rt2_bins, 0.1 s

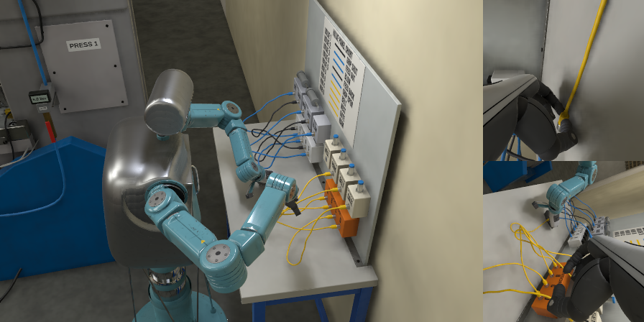R 448 -187 260, 47 0 -88, 0 100 0, 12, tips 17 28 106, 18 66 107, 6 43 74. L 445 240 1, -1 61 -79, -100 -2 0, 2, tips 18 -34 106, 18 -58 107, 6 -44 71. Base. Camera 157 -1201 1245, 10 79 -61, 99 -14 -2

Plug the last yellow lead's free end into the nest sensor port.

0 128 128 128 128 128 128 224 128 128 128 128 128 128 128 128 128 128 126 137 128 128 128 255 128 127 128 128 128 128 128 128 127 128 128 128
